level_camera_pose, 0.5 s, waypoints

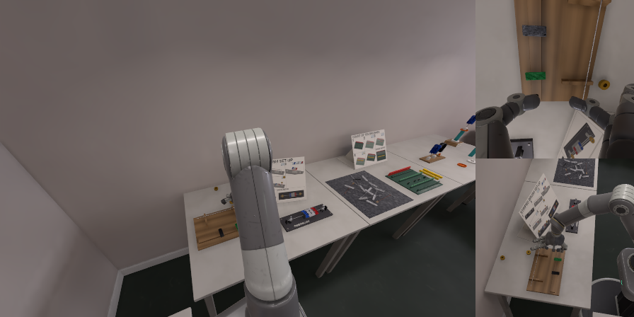R 8 750 591, -3 100 8, -34 -9 94, 50, tips 0 -37 159, 30 123 158, 0 35 162, -30 122 160. Camera 849, 0 55 84, 100 0 0
R502688398497600508466491594050t500500500i500500500m500500500r500500500

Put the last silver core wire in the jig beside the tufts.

R464692407497600509466490593050t500501499i500502498r500504496
